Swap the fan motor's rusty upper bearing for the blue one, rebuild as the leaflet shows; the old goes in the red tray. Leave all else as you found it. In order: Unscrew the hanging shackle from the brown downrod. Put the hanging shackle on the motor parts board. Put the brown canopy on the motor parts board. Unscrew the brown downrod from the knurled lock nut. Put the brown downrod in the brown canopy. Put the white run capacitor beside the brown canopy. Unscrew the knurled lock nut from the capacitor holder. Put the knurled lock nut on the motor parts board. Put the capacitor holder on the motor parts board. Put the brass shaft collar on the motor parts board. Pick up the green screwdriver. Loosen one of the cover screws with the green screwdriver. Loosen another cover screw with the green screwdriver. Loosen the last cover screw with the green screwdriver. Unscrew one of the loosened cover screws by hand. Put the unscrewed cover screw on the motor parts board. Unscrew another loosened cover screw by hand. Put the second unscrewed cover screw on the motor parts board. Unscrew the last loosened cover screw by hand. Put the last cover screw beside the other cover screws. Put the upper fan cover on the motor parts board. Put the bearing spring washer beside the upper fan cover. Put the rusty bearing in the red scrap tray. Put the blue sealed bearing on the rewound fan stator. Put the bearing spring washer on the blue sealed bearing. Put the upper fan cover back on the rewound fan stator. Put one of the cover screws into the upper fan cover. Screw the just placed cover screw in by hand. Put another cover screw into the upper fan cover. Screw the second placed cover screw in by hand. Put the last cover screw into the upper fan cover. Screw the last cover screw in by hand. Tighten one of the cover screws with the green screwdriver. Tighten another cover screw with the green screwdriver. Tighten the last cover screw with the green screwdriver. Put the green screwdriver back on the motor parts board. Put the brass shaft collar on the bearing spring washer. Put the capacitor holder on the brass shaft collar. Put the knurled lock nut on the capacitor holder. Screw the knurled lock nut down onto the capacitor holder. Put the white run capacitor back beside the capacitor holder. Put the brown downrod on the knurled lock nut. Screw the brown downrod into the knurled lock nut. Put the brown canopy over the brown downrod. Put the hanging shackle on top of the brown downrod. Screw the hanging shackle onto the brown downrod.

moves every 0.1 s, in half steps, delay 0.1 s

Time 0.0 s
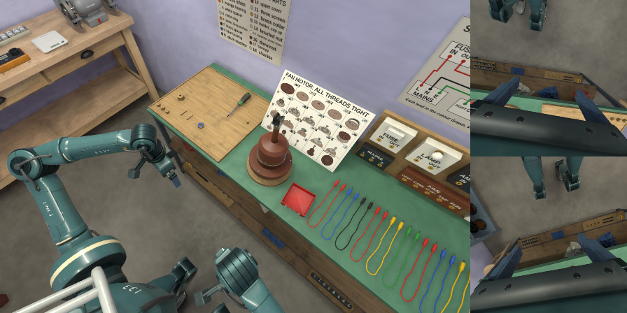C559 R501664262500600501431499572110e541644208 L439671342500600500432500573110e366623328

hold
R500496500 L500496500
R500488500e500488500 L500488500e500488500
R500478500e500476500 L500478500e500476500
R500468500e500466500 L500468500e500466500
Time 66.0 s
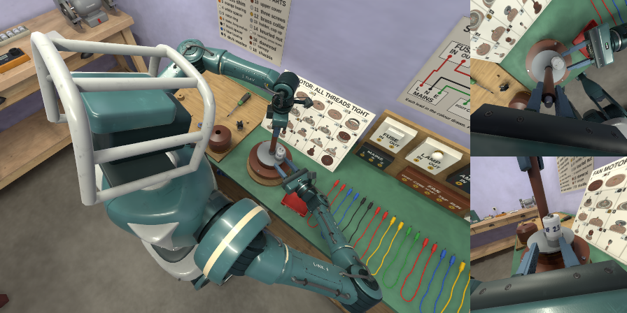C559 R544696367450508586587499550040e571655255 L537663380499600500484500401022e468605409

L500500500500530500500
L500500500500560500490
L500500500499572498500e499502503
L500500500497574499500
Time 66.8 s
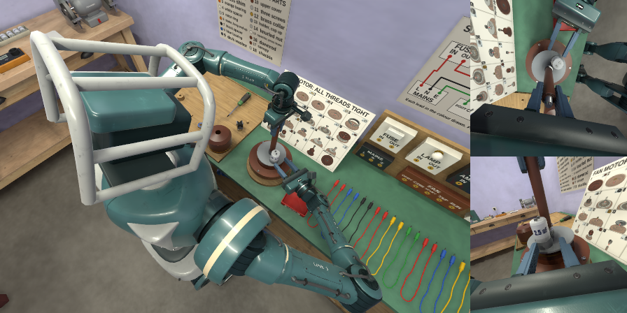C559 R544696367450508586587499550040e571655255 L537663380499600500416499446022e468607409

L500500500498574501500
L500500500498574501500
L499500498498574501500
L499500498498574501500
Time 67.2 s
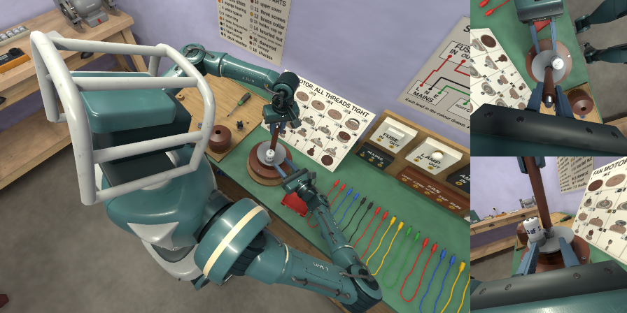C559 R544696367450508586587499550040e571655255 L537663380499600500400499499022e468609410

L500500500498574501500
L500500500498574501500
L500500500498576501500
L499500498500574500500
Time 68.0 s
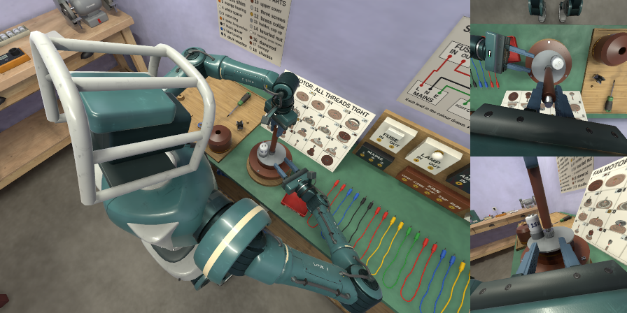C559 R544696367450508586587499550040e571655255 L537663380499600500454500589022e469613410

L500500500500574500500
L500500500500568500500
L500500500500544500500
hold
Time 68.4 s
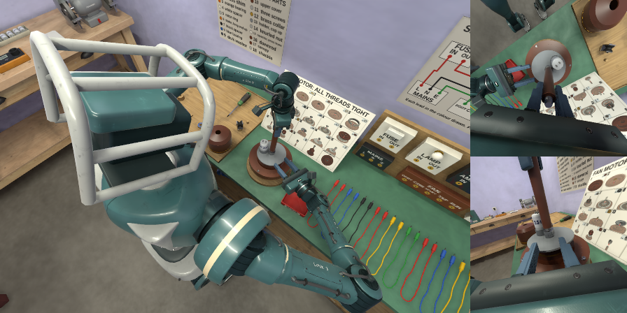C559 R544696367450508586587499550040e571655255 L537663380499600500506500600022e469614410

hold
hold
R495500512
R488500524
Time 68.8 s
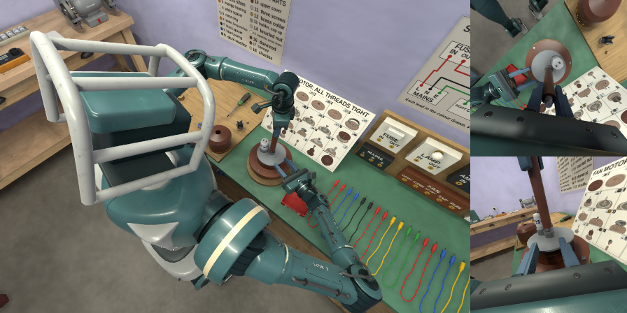C559 R544696368450508586587499550040e571655255 L537663380499600500507500600022e469614410

R479500541
R474500550e502516542
R476500544e501512540
R483500532
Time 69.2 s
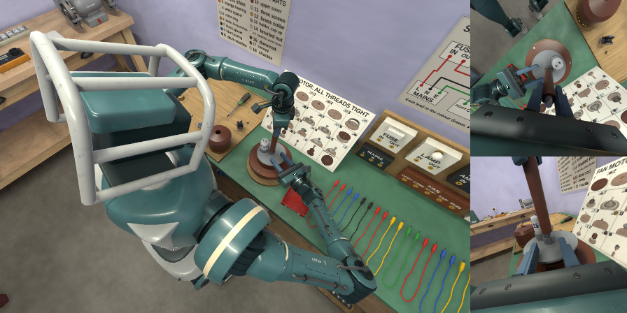C559 R540696377450508586587499550040e571658263 L537663380499600500507500600022e469614411

R488502520
R495500512
hold
R498500501
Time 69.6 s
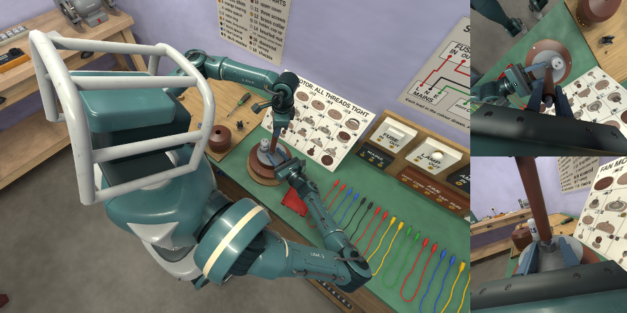C559 R538696381450508586587500550040e571660265 L537663380499600500507500600022e469614411

R498500501501500502475
hold
hold
hold
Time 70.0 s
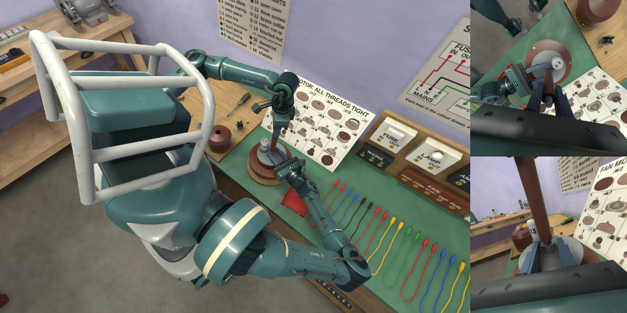C559 R537696381450507586586500550026e571660266 L537663380499600500507500600022e469614411

hold
hold
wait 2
L500500500500454500500
L500500500501408502500e499488498
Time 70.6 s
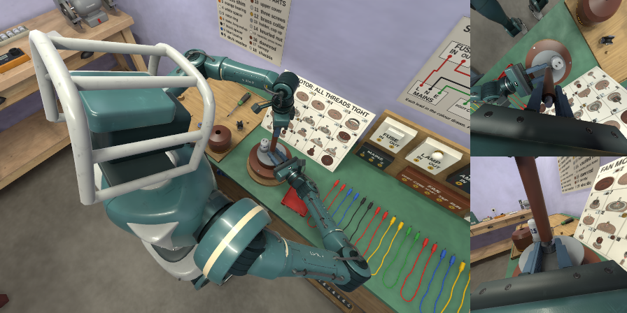C559 R537696381450507586586500551026e571660266 L537663380500600500495500600022e469613411

L500500500501388502500
L500500500500386500500
L500500500500388500500
L500500500500388500500
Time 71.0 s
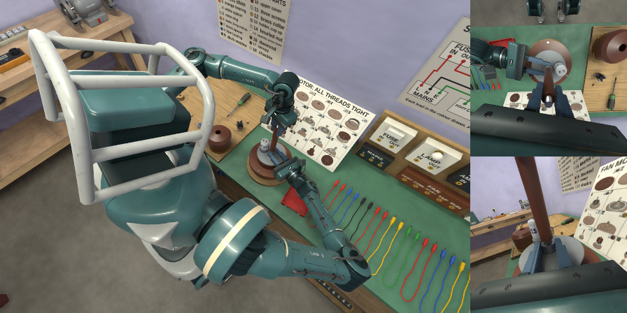C559 R537696381450507586586500550026e571660266 L537663380500600500430500571022e468611410

L500500500500386500500
L500500500500386500500e498482496
L500500500500386500500
R502500499 L500500500500388500500
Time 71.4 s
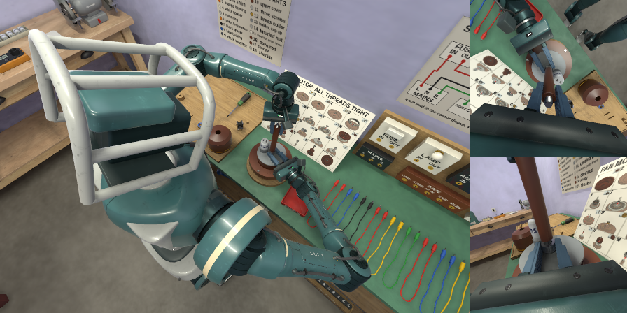C559 R537696381450507586586500550026e571660266 L537663380500600500400500495022e468608410

L500500500500388500500
L500500500500388500500
L500500500500388500500
L500500500500388500500
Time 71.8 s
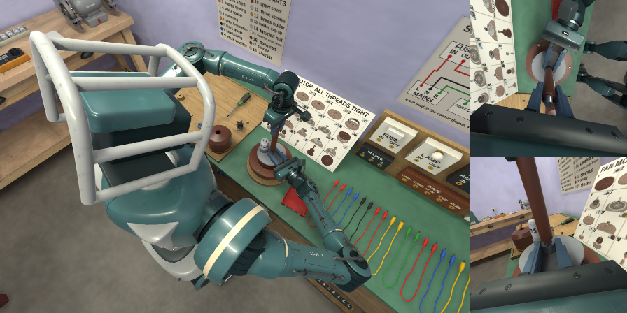C559 R537696381450507586586500550026e571660266 L537663380500600500437499423022e468606409

L500500500501388502500
L500500500501388502500
L500500500500388500500e499478494
L500500500500386500500
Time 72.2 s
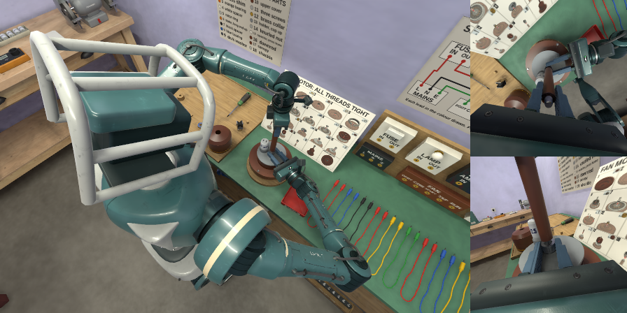C559 R537696381450507586586500550026e571660266 L537663380499600499525500403022e468602408

L500500500500388500500
L500500500501386502500
L500500500501388502500
L500500500502388499500
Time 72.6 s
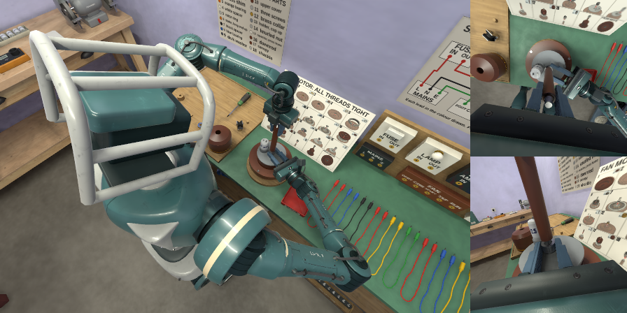C559 R537696381450507586586500550026e571660266 L537663380499600499588500453022e468599407

L498500501502386499500
L500500500501388502500
L501500502501388502500
L500500500501404502515
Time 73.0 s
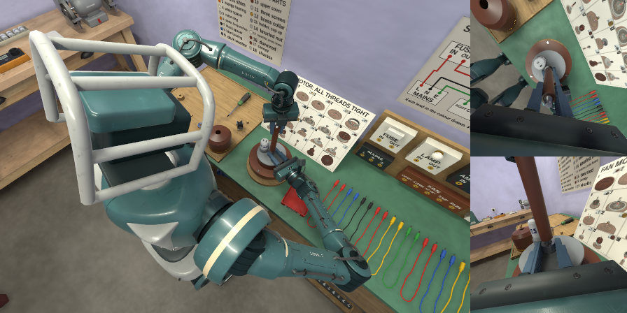C559 R537696381450507586586500550026e571660266 L537663380500600499597501525022e468595405

L498500501500480500512
L500500500500562500500
L500500500500604500500
L500500500500612500500e501514506
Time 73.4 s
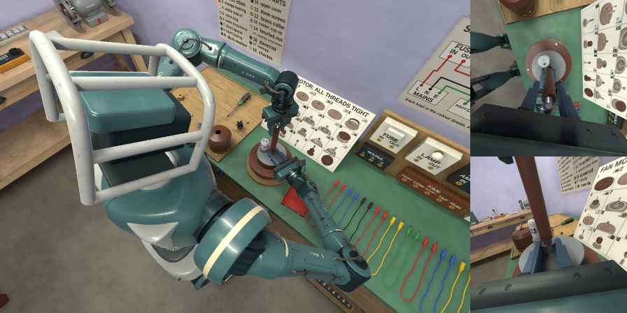C559 R537696381450507586587500550026e571660266 L537663380499600499598501522034e468596406

L500500500500614500500
L502500499500614500500
L502500499500612500500
L500500500500612500500
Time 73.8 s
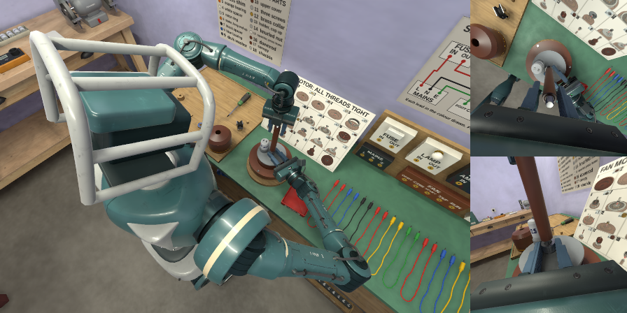C559 R537696381450507586587500550026e571660266 L537663380499600500581501441034e468600407

L500500500497612499500
L500500500498612501500
L500500500500614500500
L500502500500614500500
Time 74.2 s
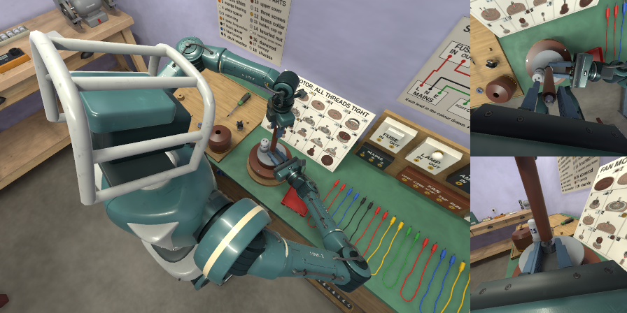C559 R537696381450507586587500550026e571660266 L537663380499600500500500400034e468604408

L500500500497612499500
L500500500498612501500
L500500500500612500500
L502500499500612500500e500504500
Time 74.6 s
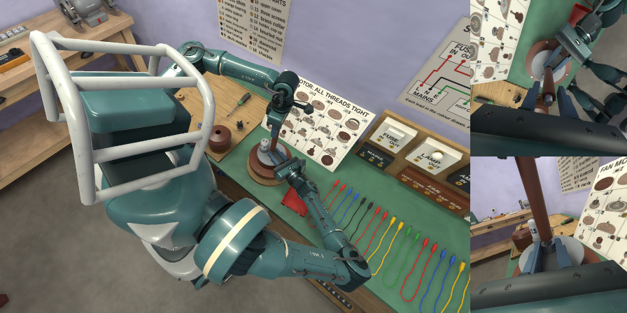C559 R537696381450507586587500550026e571660266 L537663380499600500426499432034e468607409

L500500500500612500500
L500500500498612501500
L500502500498612501500
L502500499497614499500
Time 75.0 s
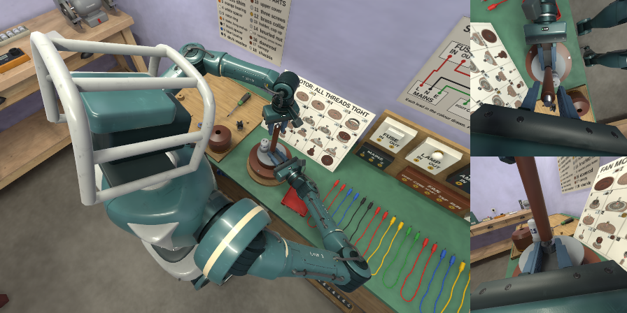C559 R537696381450507586587500550026e571660265 L537663380499600500400499499034e468609410

L500500500500612500500
L500500500500614500500
L500500500500614500500
L500500500498612501500
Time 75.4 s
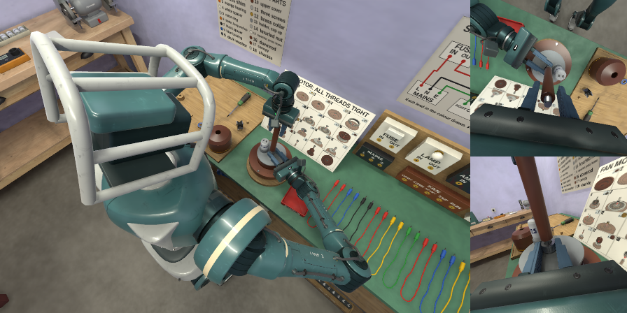C559 R537696381450507586587500550026e571660265 L537663380499600500432500574034e469612410

L500500500498612501500
L502500499500598500478
L500500500500518500500
L499500498500436500500e498492501
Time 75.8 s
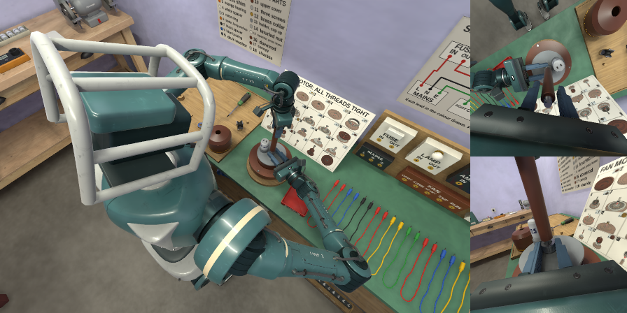C559 R537696381450507586587500550026e571660265 L537663380499600500491500600024e469613410

L500500500500396500500
L500500500502388499500
L500500500502386499500
L501500502500388500500
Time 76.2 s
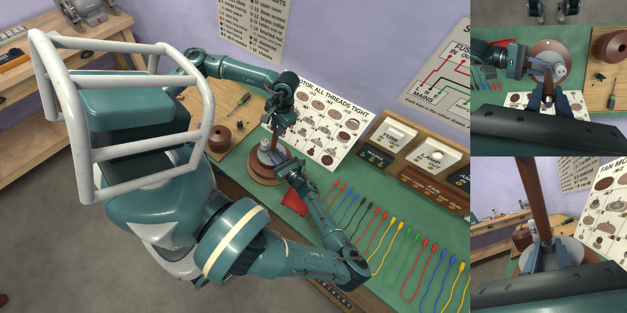C559 R537696381450507586586500550026e571660266 L537663380499600500430500571022e469611410

L501500502500386500500e498482496
L500500500503386501500
L500500500503388501500
L499500503501386502500
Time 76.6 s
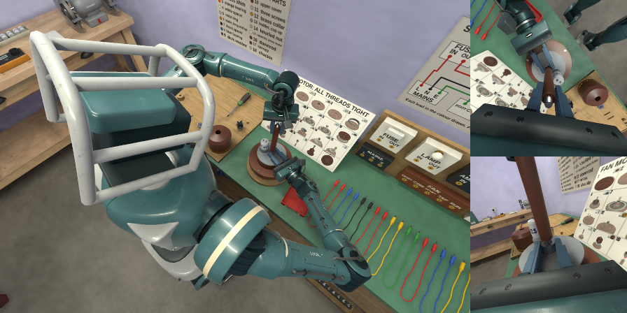C559 R537696381450507586586500550026e571660266 L537663380499600500400499495022e468608410

L499500503501388502500
L498500501503388501500
L498500501503386501500
L498500501501388502500
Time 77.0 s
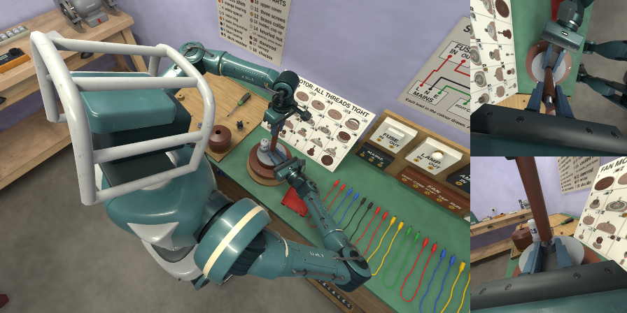C559 R537696381450507586586500550026e571660266 L537663380500600500436500423022e468606409

L500500500501386502500
L500500500501386502500
L500500500501388502500
L498500501501386502500e501480493
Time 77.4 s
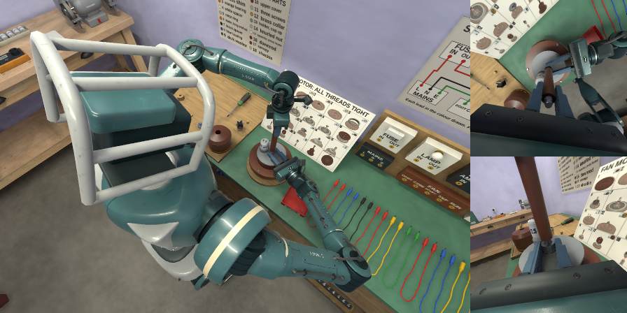C559 R537696381450507586586500550026e571660266 L537663380500600500525500403022e468603408

L498500501501388502500
L500500500501388502500
L499500498501388502500
L500500500501388502500
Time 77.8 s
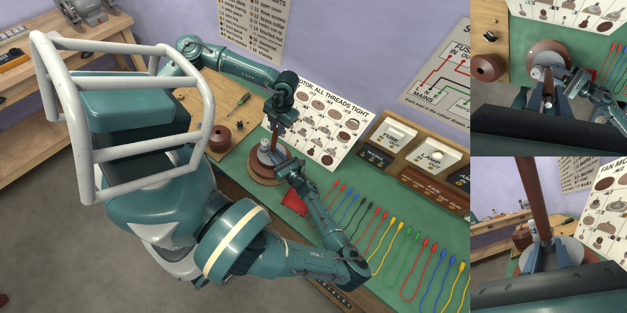C559 R537696381450507586586500550026e571660266 L537662380500600500583500445022e468599407

L500500500500388500500e499476489
L500500500500386500500
L499500498501386502500
L500500500501396502500
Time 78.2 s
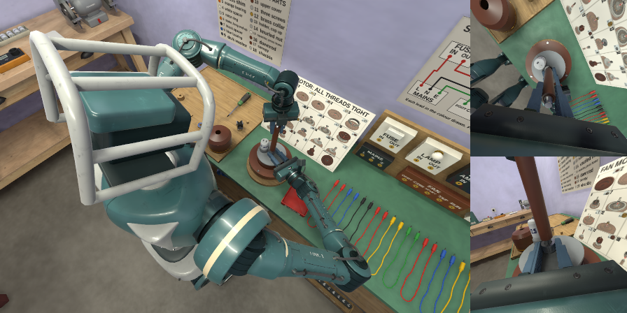C559 R537696381450507586586500550026e571660266 L537662380500600499597500525022e468594405

L500500500500434500500
hold
L500500500500496500500
hold
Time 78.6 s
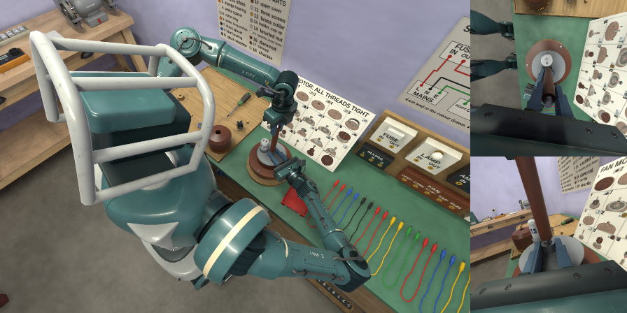C559 R537696381450507586586500550026e571660266 L537662380500600500580501560022e468593404

hold
L500500500500548500514
L500500500500594500513
L500500500500612500500
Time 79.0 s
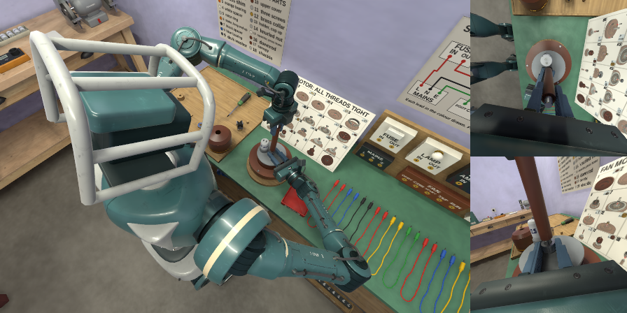C559 R537696381450507586587500550026e571660266 L537662380500600500595500531031e468595405

L500500500500612500500
L500500500500612500500
L500500500498612501500
L500502500498612501500
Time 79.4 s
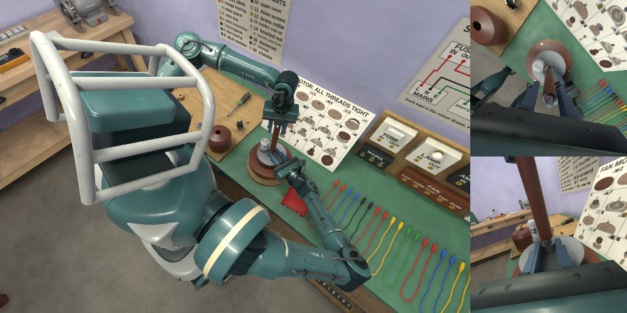C559 R537696381450507586587500550026e571660266 L537662380500600500592500460035e468600407

L500502500500612500500
L500500500500612500500
L502500499499612498500e500510504
L500500500498614501500
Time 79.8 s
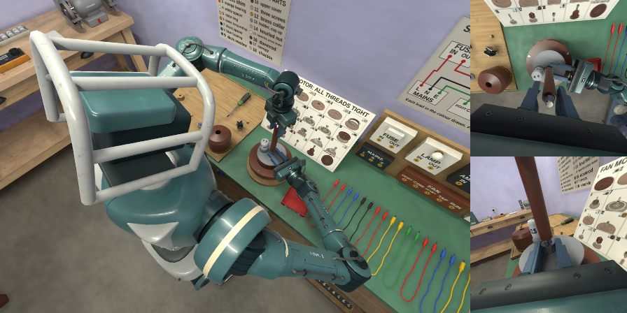C559 R537696381450507586587500550026e571660266 L537662380499600500532500405035e468603408

L500500500500612500500
L500500500500614500500
L500500500498614501500
L500500500498612501500
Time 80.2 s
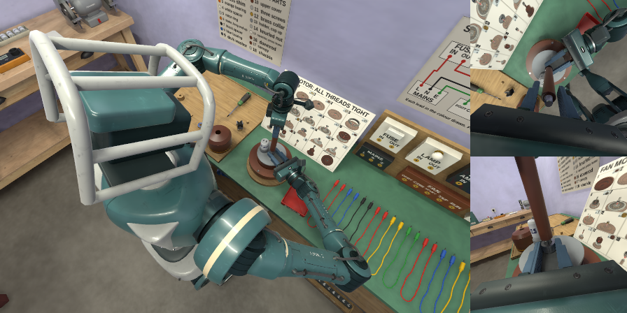C559 R537696381450507586587500550026e571660266 L537662380499600500450500413035e468606409

L500502500497612499500
L500502500499614498500
L502500499500614500500
L502500499500612500500
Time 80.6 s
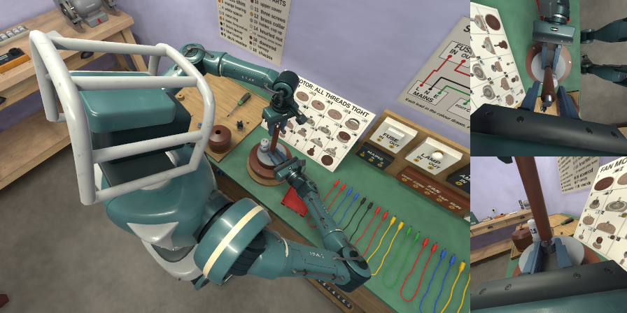C559 R537696381450507586587500550026e571660266 L537663380500600500402500478035e468609410

L499500498498612501500
L500500500498612501500
L500500500500612500500
L500500500500614500500e500502500
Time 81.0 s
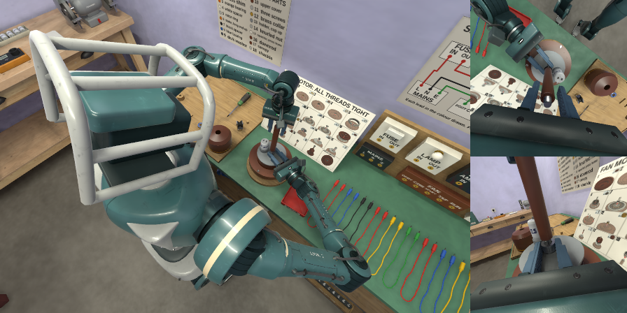C559 R537696381450507586587500550026e571660266 L537663380499600500418499557035e469612410

L500500500500614500500
L500500500498614501500
L500500500498598501477
L500500500500518500500
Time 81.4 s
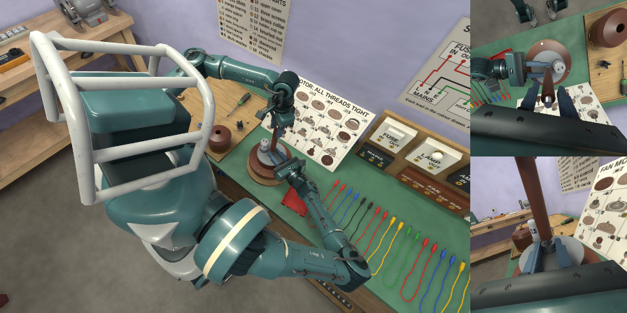C559 R537696381450507586587500550026e571660266 L537663380499600500494500600032e469613410

L500500500502436499500
L500500500502396499500
L501500502502388499500
L501500502502388499500
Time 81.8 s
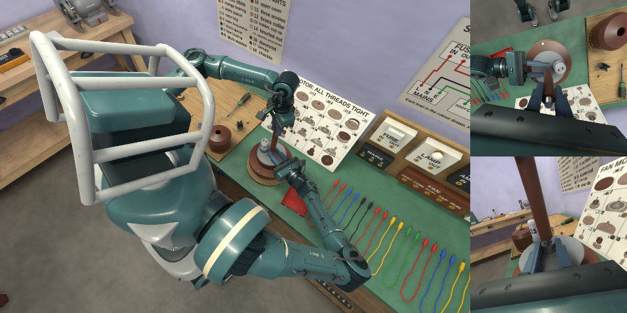C559 R537696381450507586586500550026e571660266 L537663380499600500446500584022e469612410

L501500502502386499500e499484498
L501500502503386501500
L501500502503388501500
L499500503503388501500
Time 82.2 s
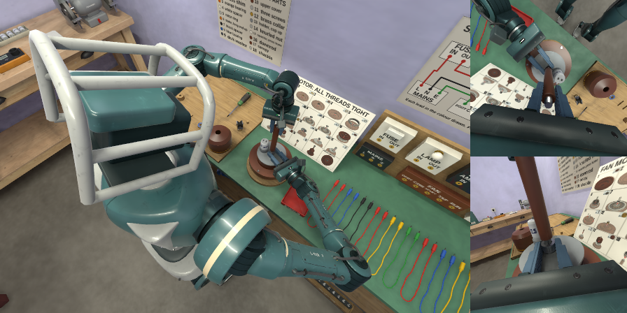C559 R537696381450507586586500550026e571660266 L537662380499600499400499506022e468610410

L499500503503386501500
L498500501503388501500
L498500501503388501500
L498500501503388501500e501478493
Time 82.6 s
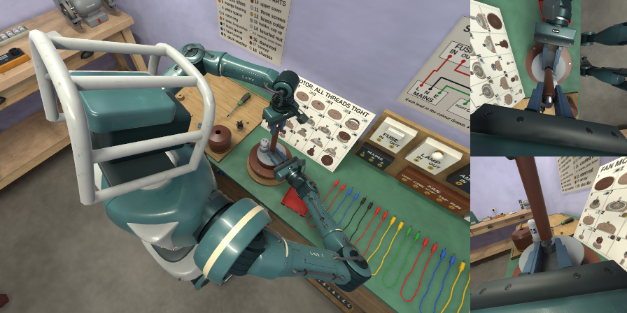C559 R537696381450507586586500550026e571660266 L537662380500600499422499438022e468607410

L499500503502386504500
L498500501502388504500
L498500501502388504500
L497500499501386502500
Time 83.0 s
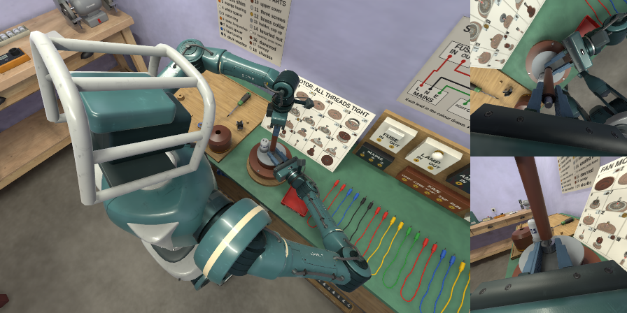C559 R537696381450507586586500550026e571660266 L537662380500600499494499400022e468604409

L497500499501388502500
L497500499501388502500
L499500498501388502500
L499500498501388502500
